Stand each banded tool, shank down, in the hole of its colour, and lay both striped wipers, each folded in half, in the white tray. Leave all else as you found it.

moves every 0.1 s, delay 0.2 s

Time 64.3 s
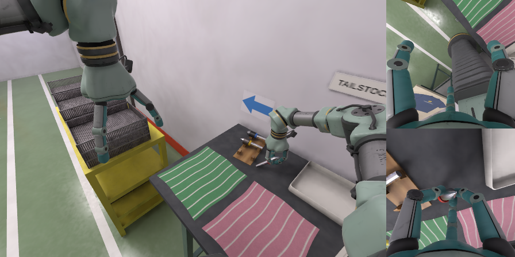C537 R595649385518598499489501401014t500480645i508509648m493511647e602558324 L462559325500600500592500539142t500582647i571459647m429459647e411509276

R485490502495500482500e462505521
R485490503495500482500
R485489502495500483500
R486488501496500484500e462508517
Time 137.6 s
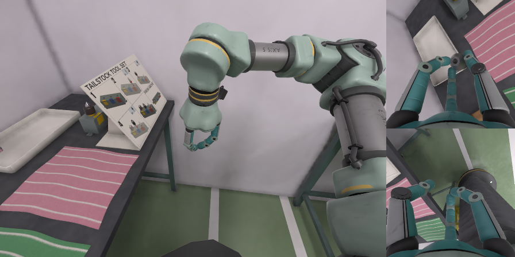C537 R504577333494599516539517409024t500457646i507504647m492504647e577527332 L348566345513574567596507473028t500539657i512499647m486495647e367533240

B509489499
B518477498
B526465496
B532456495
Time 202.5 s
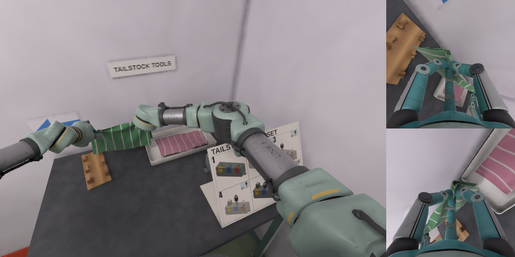C537 R445613412468558575522581446004t500497643i509510648m490509648e527563337 L397613391488557581478419554004t500504643i508490647m490491648e388564275

L501499498
hold
hold
hold
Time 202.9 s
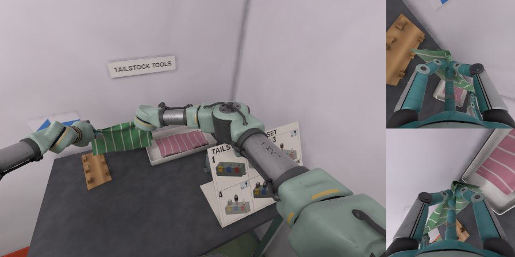C537 R446612412468558575522582447004t500497643i509510648m490509648e527563338 L397612392489556582478418553004t500504643i508490647m490491648e389564275

hold
hold
hold
hold
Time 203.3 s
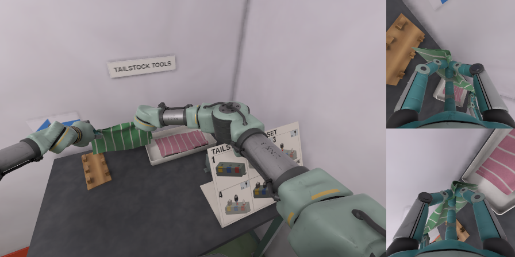C537 R446613412468558575522582447004t500497643i509510648m490509648e527563338 L397613392489556582478418553004t500504643i508490647m490491648e389564275

hold
hold
hold
hold
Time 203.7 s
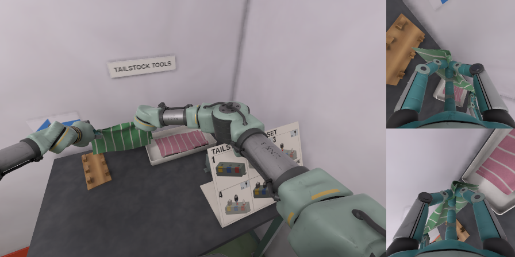C537 R446613412468558575522582447004t500497643i509510648m490509648e527563338 L397613392489556582478418553004t500504643i508490647m490491648e389564275

hold
hold
hold
hold
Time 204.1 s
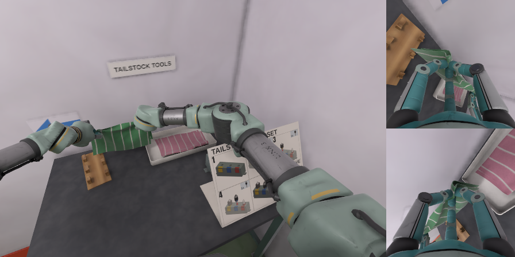C537 R446613412468558575522582447004t500497643i509510648m490509648e527563338 L397613392489556582478418553004t500504643i508490647m490491648e389564275

hold
hold
hold
hold
hold
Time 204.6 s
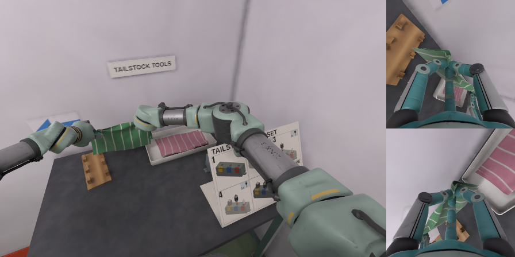C537 R446613412468558575522582447004t500497643i509510648m490509648e527563338 L397613392489556582478418553004t500504643i508490647m490491648e389564275

hold
B501495500
B503486500
B506474500
B508463501
B510452501
